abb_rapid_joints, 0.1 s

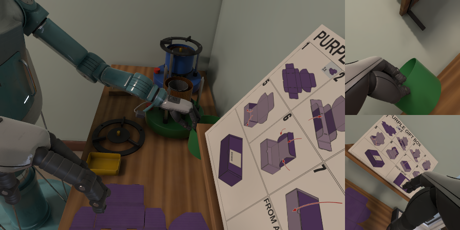R joints 105 77 -64 106 -105 75 -151, 524 -408 445, 29 0 -96, 96 0 29, 96, tips 15 -12 123, 21 106 124, 4 106 125. L joints 51 7 -41 76 -9 -56 46, 697 80 152, 46 -1 -89, -89 1 -46, 0, tips 17 -47 122, 23 -58 125, 7 -57 124. Torso joints 305. Base. Camera 654 -555 710, -3 78 -63, 99 12 10
T_ROB_R: MoveAbsJ [105.2,77.0,-63.8,106.4,-104.8,74.5,-150.9], vmax, fine, tool0;
T_ROB_R: g_MoveTo 96.0;
T_ROB_R: Set_thumb [15.0,-12.0,123.1];
T_ROB_R: Set_index [21.2,105.6,124.3];
T_ROB_R: Set_middle [4.1,106.3,125.3];
T_ROB_L: MoveAbsJ [51.4,7.1,-41.3,76.0,-9.1,-55.6,45.9], vmax, fine, tool0;
T_ROB_L: g_MoveTo 0.0;
T_ROB_L: Set_thumb [17.1,-46.6,122.1];
T_ROB_L: Set_index [22.8,-57.7,125.0];
T_ROB_L: Set_middle [6.6,-56.6,124.1];
Set_torso [305.0];
Set_base [0.0,0.0,0.0];

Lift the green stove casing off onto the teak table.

T_ROB_R: MoveAbsJ [105.2,77.0,-63.8,106.4,-104.8,74.4,-150.9], vmax, fine, tool0;
T_ROB_L: MoveAbsJ [49.5,5.9,-41.4,72.4,-13.1,-51.7,48.7], vmax, fine, tool0;
T_ROB_L: Set_thumb [18.1,-83.6,97.1];
T_ROB_L: Set_index [18.6,-32.0,111.1];
T_ROB_L: Set_middle [4.6,-31.6,108.1];
Set_base [-0.1,0.1,0.0];
